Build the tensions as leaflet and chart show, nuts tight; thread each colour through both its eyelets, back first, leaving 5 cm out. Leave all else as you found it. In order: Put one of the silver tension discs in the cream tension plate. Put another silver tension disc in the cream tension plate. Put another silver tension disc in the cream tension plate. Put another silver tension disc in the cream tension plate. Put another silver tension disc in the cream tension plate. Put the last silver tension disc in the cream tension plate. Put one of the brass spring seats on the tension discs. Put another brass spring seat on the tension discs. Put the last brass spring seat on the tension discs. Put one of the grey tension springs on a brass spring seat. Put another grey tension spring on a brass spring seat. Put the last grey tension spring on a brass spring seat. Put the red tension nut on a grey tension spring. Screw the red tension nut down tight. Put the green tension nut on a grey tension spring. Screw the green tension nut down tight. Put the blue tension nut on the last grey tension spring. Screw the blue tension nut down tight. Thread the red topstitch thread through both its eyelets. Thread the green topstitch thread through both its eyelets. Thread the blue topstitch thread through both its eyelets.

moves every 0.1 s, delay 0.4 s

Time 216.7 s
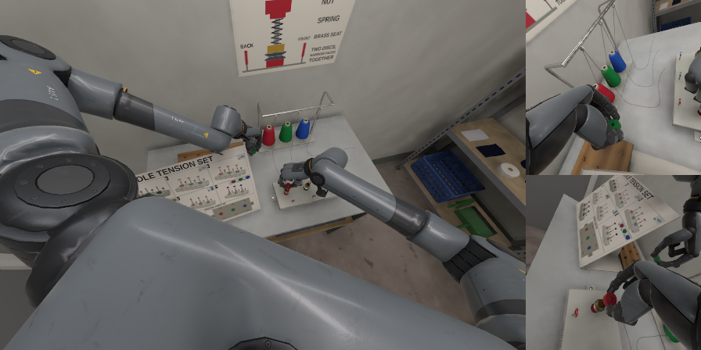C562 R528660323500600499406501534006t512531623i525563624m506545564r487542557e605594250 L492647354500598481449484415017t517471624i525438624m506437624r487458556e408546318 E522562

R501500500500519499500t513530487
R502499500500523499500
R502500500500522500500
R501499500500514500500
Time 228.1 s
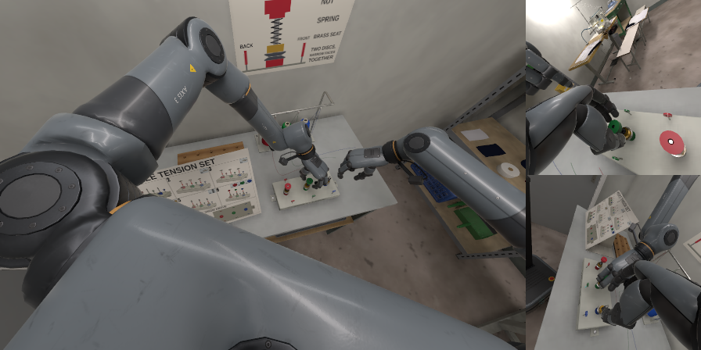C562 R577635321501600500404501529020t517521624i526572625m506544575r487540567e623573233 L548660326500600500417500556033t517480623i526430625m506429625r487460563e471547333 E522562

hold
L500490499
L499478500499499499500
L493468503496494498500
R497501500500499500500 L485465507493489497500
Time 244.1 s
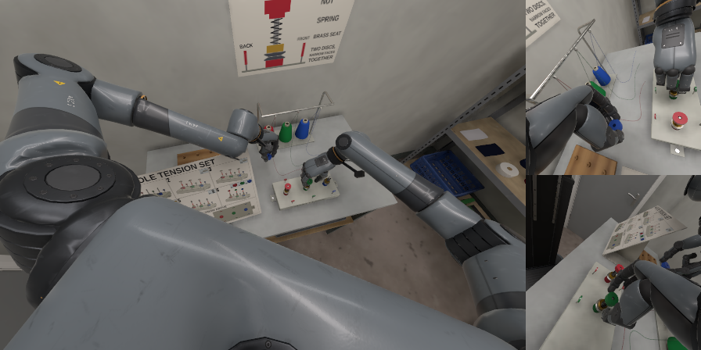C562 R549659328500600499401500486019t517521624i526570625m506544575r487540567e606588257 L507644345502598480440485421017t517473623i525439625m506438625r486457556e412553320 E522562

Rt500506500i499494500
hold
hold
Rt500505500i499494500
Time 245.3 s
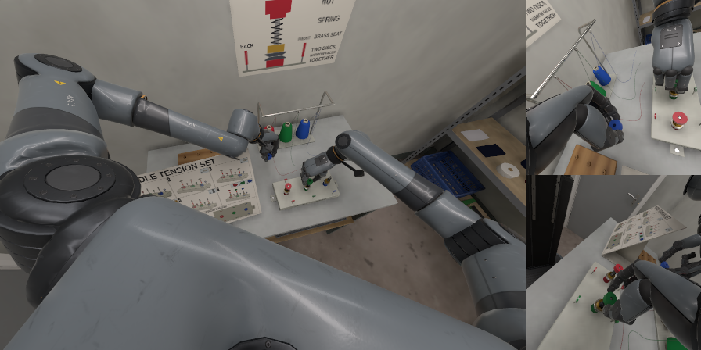C562 R549659328500600499401500486010t517529624i525567625m506544575r487540567e605588257 L507644346501598480440485421017t517473623i525439625m506439625r486457556e412553320 E522562

R502499502501539499500t509529488m500500497r500500497
R503499502501543499500m500500497r500500497 L500500500
R503500502501543499500t510529488m500500497r500500497
R503500502501543499500
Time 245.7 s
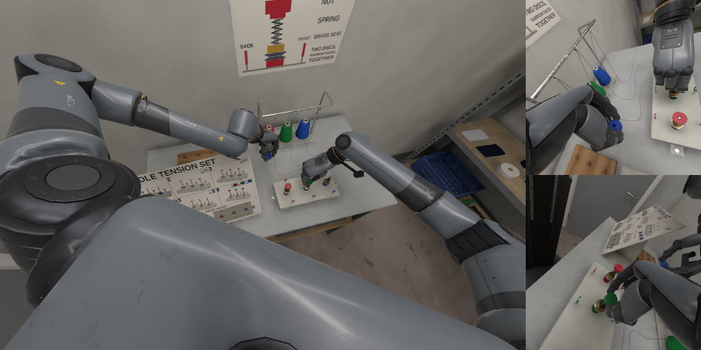C562 R549660328500600498400500496005t512532622i525563625m506544571r487540563e607589253 L507644346501598480440485421017t517473623i525439625m506438625r486457556e412553320 E522562

R503499501502543499500t510528488m500500497r500501498
R503499501502543499500
R504499501501543499500 L501500500
R504499500501543499500t509529488m500501498r500501499
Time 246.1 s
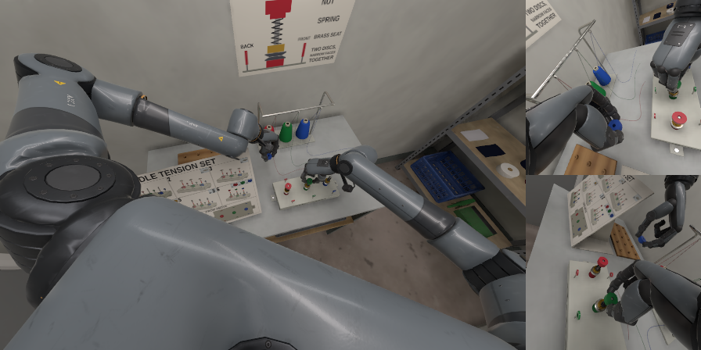C562 R550660328501600498417502556005t513532622i525563625m506544567r487540559e610594239 L507644346501598481440485421017t517473623i525439625m506438625r486457556e412553320 E522562

R503499500501534499500
R503499500501517499500
hold
L502500500
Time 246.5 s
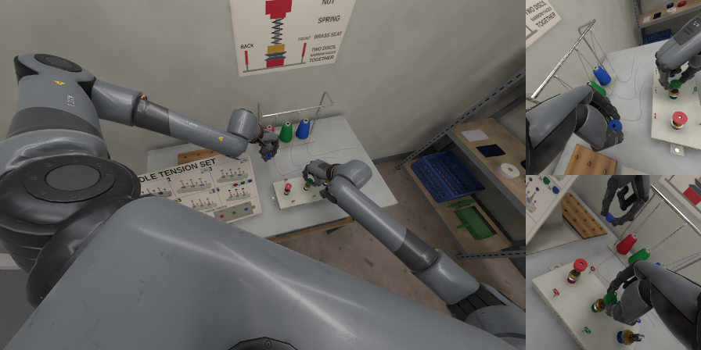C562 R551660327500600498466502594006t514531623i525564625m506544565r487541558e599607226 L507644346501598480440485421017t517473623i525439625m506438625r486457556e412553320 E522562

R503499500500500499500
hold
hold
Rt505516495i499484494
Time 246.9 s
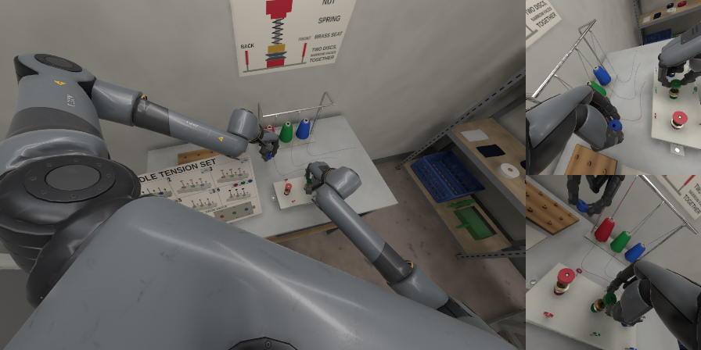C562 R551660327499600499489501599006t514531623i525563625m506545564r487542557e595611223 L507644346501598480440485421017t517473623i525439625m506438625r486457556e412553320 E522562

Rt501500500i500499500
Rt500499500i500501500
R502499501t500498500i500501500
Rt499498500i500501500 L500500500
Rt500498500i500502500
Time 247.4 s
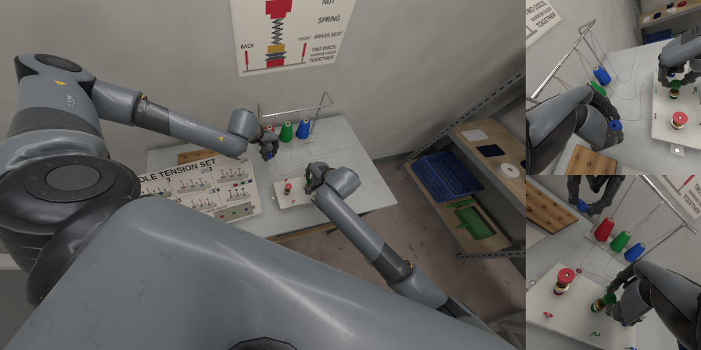C562 R551660327500600499490501599007t514531623i525564625m506545564r487542557e595611223 L507644346501598480440485421017t517473623i525439625m506438625r486457556e412553320 E522562

Rt501491500i501508500m500499504r500499503
Rt502492500m500500506r500499505
Ri501504499m500500506r500498506
Rm500500506r500499506
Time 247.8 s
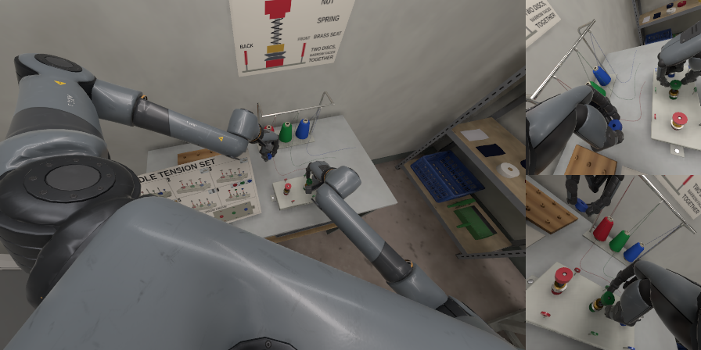C562 R551659327500600499490501599011t514528623i525567625m506545564r487542557e594611224 L507644346501598480440485421017t517473623i525439625m506438625r486457556e411553320 E522562

R500500500500491500500i500499500m500500505
R500500500500476500500m500499504r500500503
R500500501499466501500
R500500501499463501500 Lt502490498m500504499
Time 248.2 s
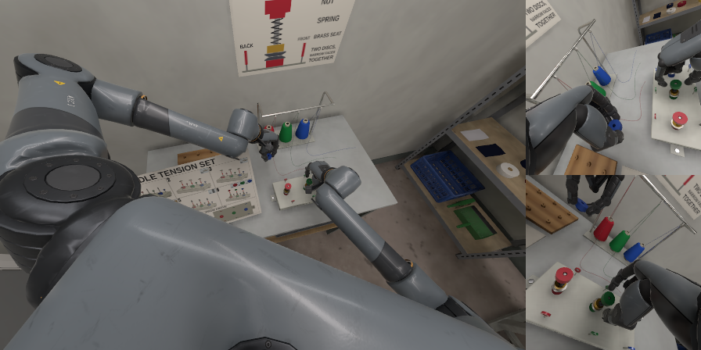C562 R551659327500600499489501599022t516521623i526573625m506544569r487540563e595611224 L507644346501598480440485421017t517473623i525439625m506438625r486457556e411553320 E522562

R500500501500462501500m500500501
R499500501500462501500
R499499501499462501500e512474532
R499499500499462501500 Le501498501
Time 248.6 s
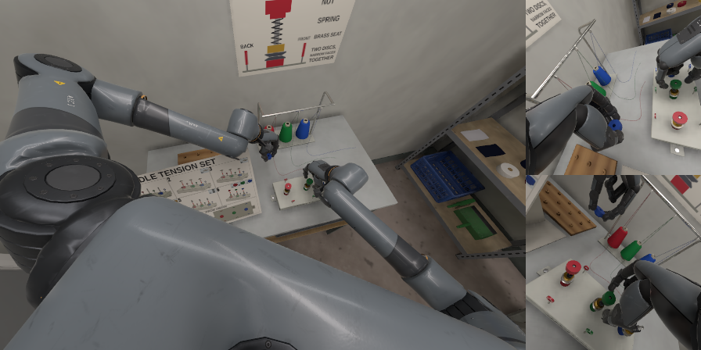C562 R551659328501600499454502589021t516520623i526573625m506544574r487540566e606601231 L507644346501598481440485421017t517473623i525439625m506438625r486457556e411553320 E522562

R498499500499462502500
R498499500499462502500
R498499500499462501500
R498499500499461500500
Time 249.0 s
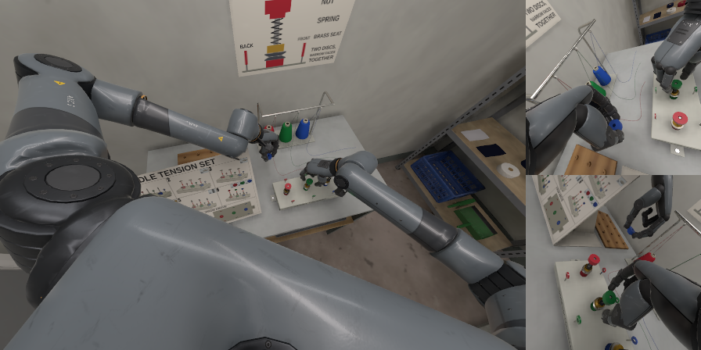C562 R550659328501600499414502550021t516520623i526573625m506544575r487540566e612589244 L507644346501598480440485421017t517472623i525439625m506438625r486457556e412553320 E522562

R497499500499462501500
R497499499499462501500
R499499499499470500500
R499499499499485500500
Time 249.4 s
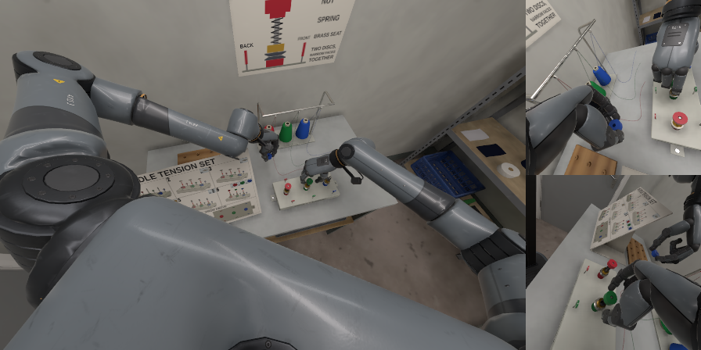C562 R550659328501600500400501496021t516520623i526572625m506544575r487540566e606586257 L507644346501598481440485421017t517472623i525439625m506438625r486457556e411552320 E522562

R500500499
hold
hold
hold
